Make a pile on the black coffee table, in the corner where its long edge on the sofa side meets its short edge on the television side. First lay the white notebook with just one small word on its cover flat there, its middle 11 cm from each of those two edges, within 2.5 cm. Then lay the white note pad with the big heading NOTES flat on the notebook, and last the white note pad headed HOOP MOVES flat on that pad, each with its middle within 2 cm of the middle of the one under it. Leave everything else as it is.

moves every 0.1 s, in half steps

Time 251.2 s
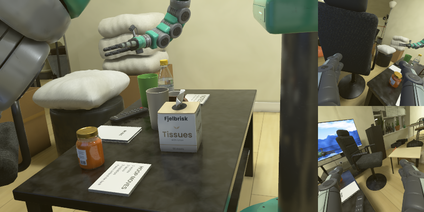C517 R450539596420507441444523579126t500425646i512574647m488574647e529476627 L410531388459507591590485542126t500575645i512426647m488426647e481482338

hold
R499506490502500498500
R499516474502500496500
R500522462505502489500
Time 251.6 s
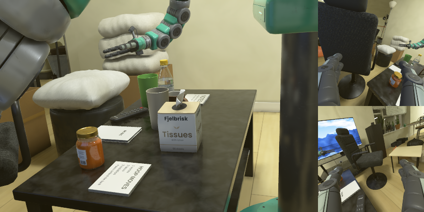C517 R450541593420509441444523580126t500425646i512574647m488574647e529476626 L410532388459507591590485542126t500575645i512426647m488426647e481482338

R501526456510504479500
R499524456513504472500
R500524458517504468500
R500522458516506464500
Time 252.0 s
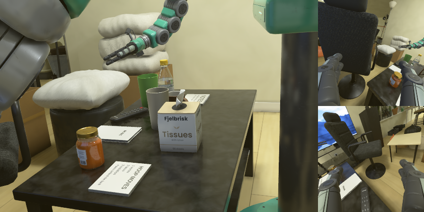C517 R450547584421531446452525584126t500425646i512574647m488574647e527468621 L410532388459507591590485542126t500575645i512426647m488426647e481482338

R500522458518506464500
R500520458518508464500
R500520460519508466500
R499522456519508466500
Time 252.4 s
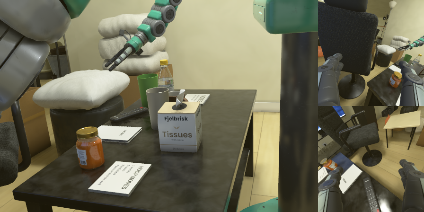C517 R450553575429555456464525590126t500425646i512574647m488574647e523456612 L410532388459507591590485542126t500575645i512426647m488426647e481482338

R498522458521510466500
R498522458521512466500
R498522458519512466500
R498522458521512468500
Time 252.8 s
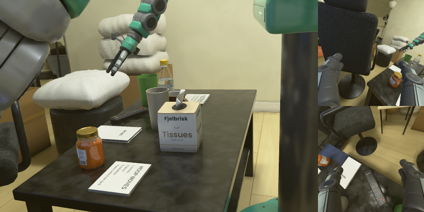C517 R450558567442576471477520595126t500425646i512574647m488574647e517448598 L410532388459507591590485542126t500575645i512426647m488426647e481482338

R499524456521512468500
R499524454521512470500
R497522456521514470500
R497524456523514469500
